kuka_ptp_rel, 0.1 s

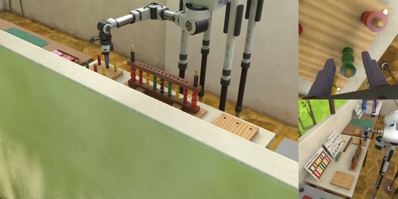R joints 108 84 -92 99 -96 89 -140, 510 -444 72, 0 0 -100, -76 -65 0, 44. Torso joints 683. Base. Camera 1873 991 1139, -64 -52 -57, -63 78 0

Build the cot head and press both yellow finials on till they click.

PTP_REL {A1 0.00, A2 -0.06, A3 -0.08, A4 -0.09, A5 -0.07, A6 -0.09, A7 -0.08}
